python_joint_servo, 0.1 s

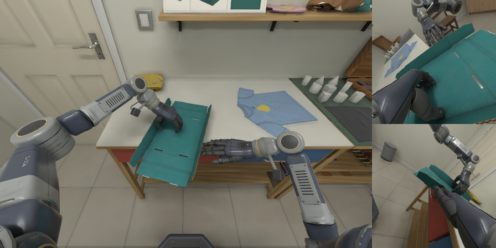R joints 70 33 -66 106 79 -89 -55, 402 -154 794, 7 24 -97, 25 93 25, 28, tips 56 104 74, 27 144 97, 8 149 107, -18 146 96, -40 121 88. L joints 25 81 -84 55 113 -76 -72, 562 78 818, 1 1 -100, 13 99 1, 60, tips 15 -9 124, 21 -83 126, 4 -86 125, -12 -84 122, -28 -87 109. Torso joints 453. Base. Head 0 46. Camera 109 -1 1316, 70 0 -72, 0 -100 0
right.servo_j([1.217, 0.575, -1.148, 1.846, 1.386, -1.560, -0.965])
right.gripper.move(0.028)
right.move_thumb(0.056, 0.104, 0.074)
right.move_index(0.027, 0.144, 0.097)
right.move_middle(0.008, 0.149, 0.107)
right.move_ring(-0.018, 0.146, 0.096)
right.move_little(-0.040, 0.121, 0.088)
left.servo_j([0.436, 1.409, -1.466, 0.961, 1.980, -1.332, -1.258])
left.gripper.move(0.060)
left.move_thumb(0.015, -0.009, 0.124)
left.move_index(0.021, -0.083, 0.126)
left.move_middle(0.004, -0.086, 0.125)
left.move_ring(-0.012, -0.084, 0.122)
left.move_little(-0.028, -0.087, 0.109)
torso.move(0.453)
base.move(0.000, 0.000, 0.000)
head.move(-0.001, 0.799)

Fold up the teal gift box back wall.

right.servo_j([1.169, 0.625, -1.156, 1.841, 1.387, -1.521, -0.906])
right.gripper.move(0.033)
right.move_index(0.027, 0.143, 0.097)
right.move_middle(0.001, 0.159, 0.091)
right.move_ring(-0.018, 0.145, 0.097)
right.move_little(-0.040, 0.123, 0.085)
left.servo_j([0.418, 1.401, -1.495, 0.954, 1.950, -1.315, -1.248])
left.gripper.move(0.068)
left.move_index(0.020, -0.093, 0.126)
left.move_middle(0.005, -0.091, 0.126)
left.move_little(-0.028, -0.086, 0.109)
torso.move(0.452)
head.move(-0.001, 0.797)
